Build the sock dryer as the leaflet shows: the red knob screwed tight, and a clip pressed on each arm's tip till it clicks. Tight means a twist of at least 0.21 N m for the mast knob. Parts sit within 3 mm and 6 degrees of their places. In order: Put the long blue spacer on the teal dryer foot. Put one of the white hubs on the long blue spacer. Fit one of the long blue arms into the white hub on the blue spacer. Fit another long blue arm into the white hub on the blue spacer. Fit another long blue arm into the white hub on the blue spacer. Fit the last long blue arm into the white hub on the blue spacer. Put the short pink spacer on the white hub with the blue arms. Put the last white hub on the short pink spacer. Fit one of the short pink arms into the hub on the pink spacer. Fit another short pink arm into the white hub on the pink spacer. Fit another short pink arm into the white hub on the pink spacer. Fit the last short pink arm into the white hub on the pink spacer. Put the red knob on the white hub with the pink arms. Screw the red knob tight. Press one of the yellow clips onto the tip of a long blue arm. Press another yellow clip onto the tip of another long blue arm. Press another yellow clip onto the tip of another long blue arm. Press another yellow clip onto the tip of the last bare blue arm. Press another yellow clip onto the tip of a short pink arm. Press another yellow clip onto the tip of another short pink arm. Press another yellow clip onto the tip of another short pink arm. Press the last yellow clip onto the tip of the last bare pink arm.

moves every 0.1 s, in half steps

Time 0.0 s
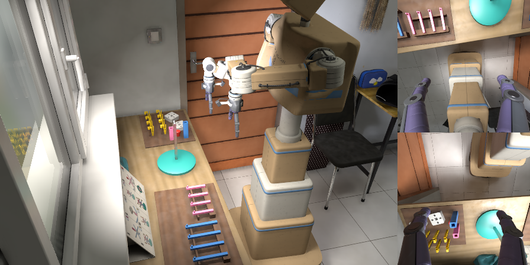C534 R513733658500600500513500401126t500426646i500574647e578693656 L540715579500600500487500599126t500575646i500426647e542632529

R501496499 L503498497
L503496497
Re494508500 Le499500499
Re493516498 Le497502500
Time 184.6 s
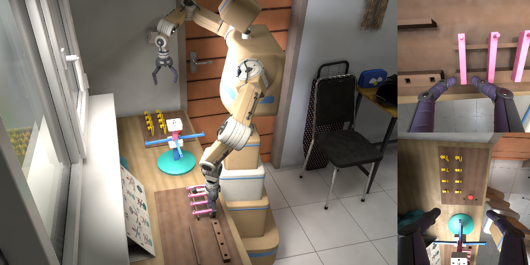C534 R452706678500600500597500525090t500447646i500553647e484619718 L513781510500600500479499598027t500522646i500478647e531663487

hold
Lt500496500i500505500
hold
Lt500496501i500506500
Lt500496501i500506500
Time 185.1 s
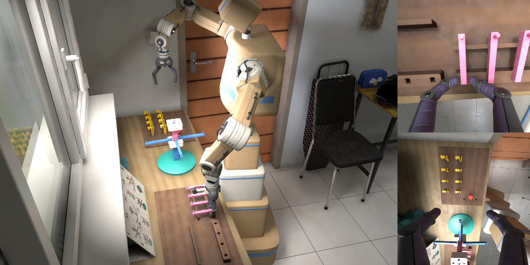C534 R452706678500600500597500525090t500447646i500553647e484619718 L513781510500600500479499598019t500518646i500483647e531663487

Lt500495500i500506500
Lt500494500i500506500
Lt500494500i500506500
Lt500494498i500509497
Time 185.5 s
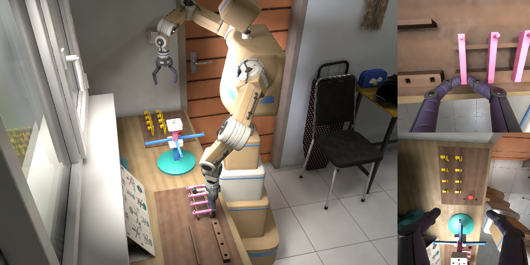C534 R452706678500600500597500525090t500447646i500553647e484619718 L513781511500600500479499598009t500513647i500488648e531663487

L501498501t500483491i500527485
Lt500472482i500541471
Lt500469480i500544466
Lt500469480i500544466
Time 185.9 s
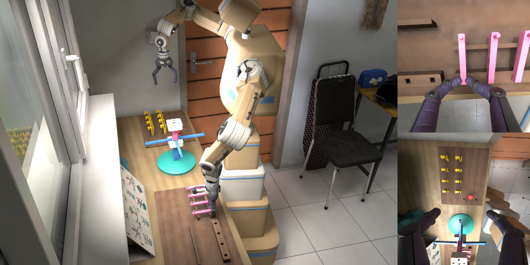C534 R452706678500600500597500525090t500447646i500553647e484619718 L513781510500600500479500598005t500511645i500489647e531663487

Lt500470481
Li500545466
L503490503
L503478503
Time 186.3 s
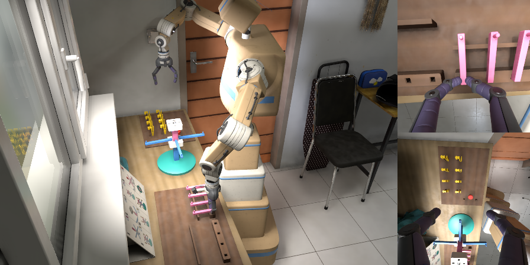C534 R452706678500600500597500525090t500447646i500553647e484619718 L513780511500600500479500598005t500511645i500489647e531663487

L500468503
L501464501
L501464501
L501464501
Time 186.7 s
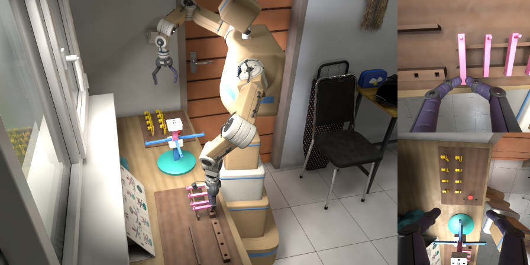C534 R452706678500600500597500525090t500447646i500553647e484619718 L513773511499600501479499598005t500511645i500489647e534659485

L498464507
L494462514
L483456531
L468448553
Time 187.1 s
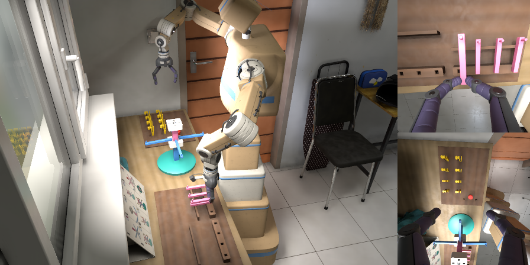C534 R452706678500600500597500525090t500447646i500553647e484619718 L510765515499600501479499598005t500511645i500489647e536656484

L455440574499500499500
L446434588
L442430593
L442432593499498499500
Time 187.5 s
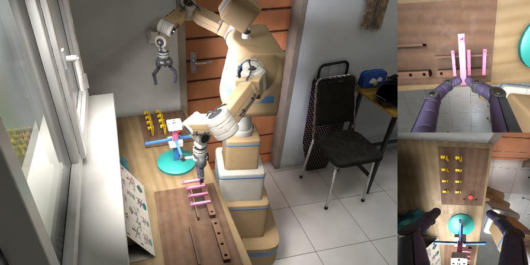C534 R452706678500600500597500525090t500447646i500553647e484619718 L499752533499600500479500598005t500511645i500489647e520654490

L444432594
L445430595e399458576
L445428595499500501500e404440585
L446428591497498500500e418426594
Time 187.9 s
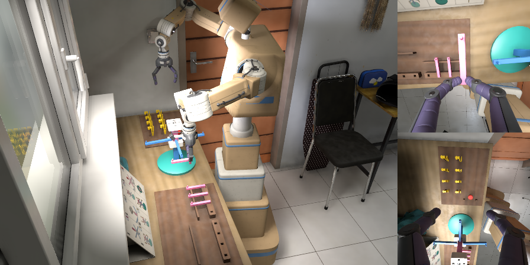C534 R452706678500600500597500525090t500447646i500553647e484619718 L487738552499600499478501598005t500511645i500489647e500646505

L446426591e434424598
L446426594500498500500e449426600
L449430591499498501500e463432594
R503496500 L449428594e472440597
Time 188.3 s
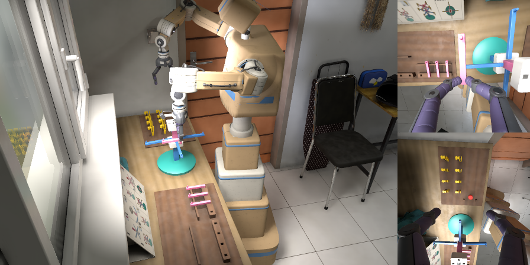C534 R452706678500600500597500525090t500447646i500553647e485619718 L476723571499600497477502597005t500511645i500489647e489630525

L451434601499498501500e476456602
L450448607e483460614
L458468603499498501500e490472613
L463488594e493496605
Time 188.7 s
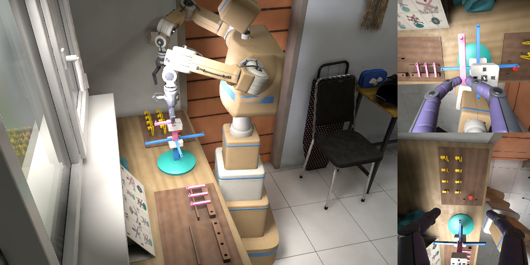C534 R452706678500600500597500525090t500447646i500553647e485619718 L466714593499600496475504597005t500510645i500489647e486621548

L471502576e495512583
L481508552
L490506530
hold
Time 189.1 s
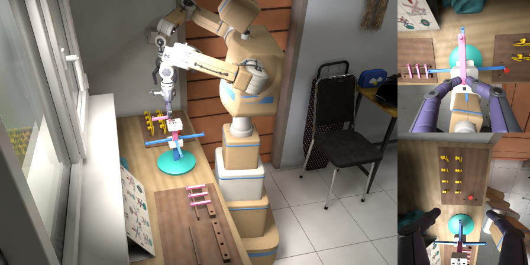C534 R452706678500600500597500525090t500447646i500553647e485619718 L462716604498600496475504597005t500510645i500489647e485623561

Lt500471482i500545465
hold
hold
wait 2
L503500494
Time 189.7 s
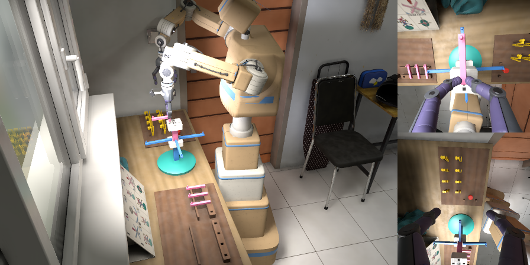C534 R452706678500600500597500525090t500447646i500553647e485619718 L462716604498600496475503597005t500511645i500489646e485623562

hold
hold
hold
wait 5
L503498497499498501500
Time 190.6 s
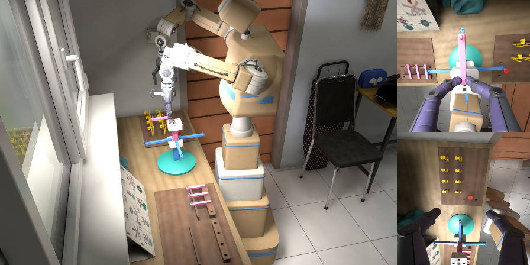C534 R452706678500600500597500525090t500447646i500553647e485619718 L462716603498600496475503597005t500511645i500489646e485624561

L503504497
L504508499499498501500
L504510499
L503508497499500501500
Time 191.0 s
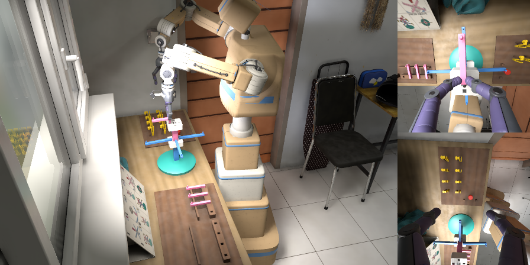C534 R452706678500600500597500525090t500447646i500553647e485619718 L462718603497600495474504596005t500511645i500489646e485625562

L503508497
L503510497
L503510497
L503510497500498500500
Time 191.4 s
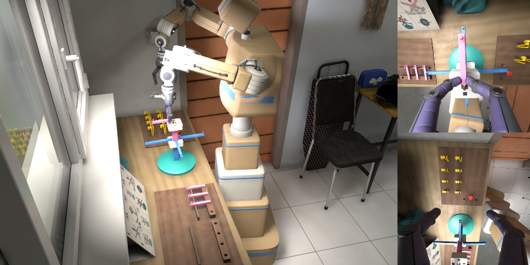C534 R452706678500600500597500525090t500447646i500553647e485619718 L462720603497600495474505596005t500511645i500489646e485626563

L503510497
L503510497
L503508497500498500500
L504508496
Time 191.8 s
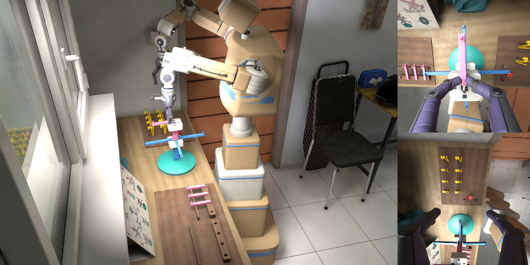C534 R452706678500600500597500525090t500447646i500553647e485619718 L462723603498600494473505596005t500511645i500489646e484628563

L504506496i500545464
L503502497
hold
hold
Lt500479489i500535478
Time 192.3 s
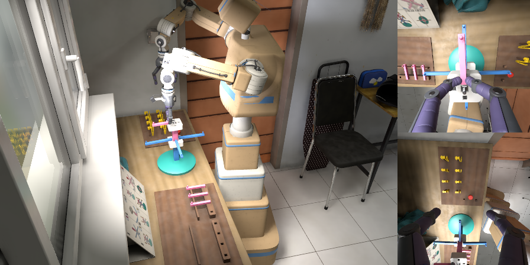C534 R452706678500600500597500525090t500447646i500553647e485619718 L462724603498600494473505596005t500511645i500489646e484629563

L503498497t500494497i500512495
L503496497t500501500i500499500
Lt500503500i500497500
Lt500504500i500494500
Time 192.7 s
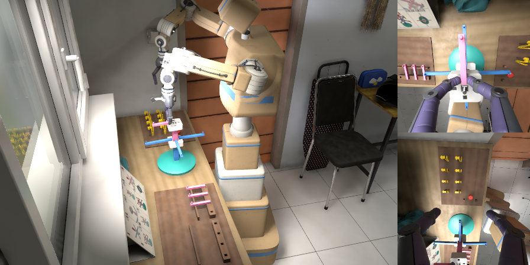C534 R452706678500600500597500525090t500447646i500553647e485619718 L462723603498600494473505596011t500514646i500487647e484628563

L504494499t500510500i500490499
L504480499t500509500
L504464499t500505500i500495500
L510450493
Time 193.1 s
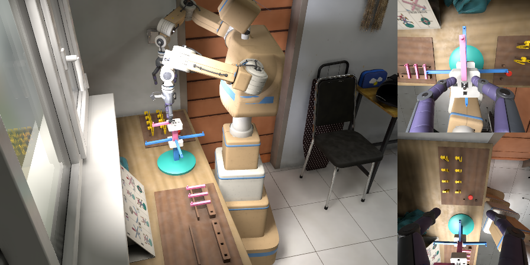C534 R452706678500600500597500525090t500447646i500553647e485619718 L462719603497600494473505596028t500523646i500478646e485626562

L520448480
L542468454503502500500
L560496427
L566526416503502497500
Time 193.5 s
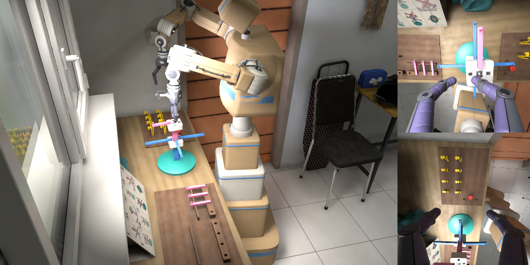C534 R452706678500600500597500525090t500447646i500553647e485619718 L471714592497600496474503596028t500523646i500478646e486621550

L568548415
L566562419500502497500
L565570420
L560574424501502499500e508550434
